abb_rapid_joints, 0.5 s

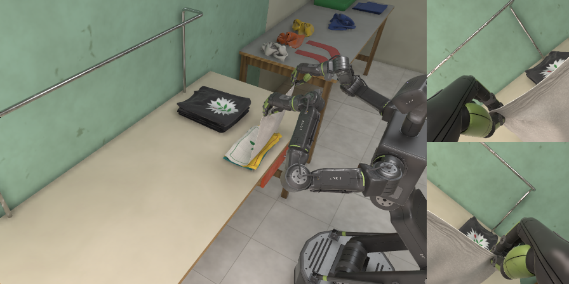R joints 87 31 -46 112 44 -100 50, 532 -118 1151, 42 4 -91, 90 9 42, 0, tips 14 43 123, 22 49 125, 6 50 127, -12 47 122, -27 61 108. L joints 89 38 -52 114 48 -93 54, 534 135 1137, 43 -5 -90, -90 10 -43, 0, tips 13 -43 123, 22 -49 125, 8 -52 127, -12 -47 122, -28 -49 109. Torso joints 337. Base. Camera 93 1306 1968, 40 -66 -63, -84 -54 3
T_ROB_R: MoveAbsJ [86.9,31.1,-46.2,112.0,43.8,-100.5,50.2], vmax, fine, tool0;
T_ROB_R: g_MoveTo 0.0;
T_ROB_R: Set_thumb [13.7,43.4,123.2];
T_ROB_R: Set_index [21.9,49.0,125.3];
T_ROB_R: Set_middle [5.7,50.0,127.4];
T_ROB_R: Set_ring [-12.1,47.4,121.7];
T_ROB_R: Set_little [-27.5,61.3,108.4];
T_ROB_L: MoveAbsJ [88.9,38.4,-52.3,114.5,47.6,-93.4,53.7], vmax, fine, tool0;
T_ROB_L: g_MoveTo 0.0;
T_ROB_L: Set_thumb [12.6,-42.8,123.2];
T_ROB_L: Set_index [21.6,-48.8,125.1];
T_ROB_L: Set_middle [7.9,-51.8,126.9];
T_ROB_L: Set_ring [-12.3,-47.2,122.0];
T_ROB_L: Set_little [-27.9,-49.1,109.4];
Set_torso [337.5];
Set_base [0.0,0.0,0.0];

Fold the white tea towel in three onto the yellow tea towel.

T_ROB_R: MoveAbsJ [82.9,30.6,-49.3,104.8,40.7,-92.4,47.3], vmax, fine, tool0;
T_ROB_R: Set_thumb [19.9,76.8,104.6];
T_ROB_R: Set_index [18.6,27.3,114.1];
T_ROB_R: Set_middle [5.0,36.3,119.4];
T_ROB_R: Set_ring [-12.1,48.2,121.7];
T_ROB_L: MoveAbsJ [84.7,36.6,-55.0,106.6,43.7,-86.3,50.1], vmax, fine, tool0;
T_ROB_L: Set_thumb [20.2,-76.9,104.5];
T_ROB_L: Set_index [18.4,-27.3,113.7];
T_ROB_L: Set_middle [4.9,-37.8,118.9];
T_ROB_L: Set_ring [-12.3,-47.5,121.9];
T_ROB_L: Set_little [-27.7,-49.8,109.4];
Set_torso [339.5];
Set_base [0.0,0.2,0.0];
